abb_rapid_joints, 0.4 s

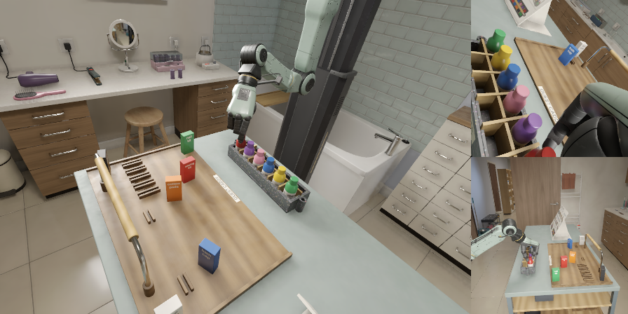R joints 0 -8 127 20 -88 -30, 463 83 98, -2 -1 -100, 82 57 -2, 8, tips 19 37 149, 21 74 150, 8 54 76, -14 51 67. Torso joints 774. Base. Camera 966 550 527, -57 -55 -61, -75 65 12
MoveAbsJ [0.2,-8.1,126.6,19.8,-88.0,-30.4], vmax, fine, tool0;
g_MoveTo 7.7;
Set_thumb [19.2,36.9,148.6];
Set_index [21.0,73.6,149.8];
Set_middle [8.0,53.7,75.8];
Set_ring [-13.7,50.8,67.3];
Set_torso [774.5];
Set_base [0.0,0.0,0.0];

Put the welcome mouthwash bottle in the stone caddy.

MoveAbsJ [0.2,-8.1,126.4,19.8,-87.9,-30.5], vmax, fine, tool0;
g_MoveTo 8.8;
Set_thumb [19.3,35.7,148.6];
Set_index [21.0,74.6,149.8];
Set_middle [7.9,53.7,75.7];
Set_ring [-13.7,50.3,67.2];
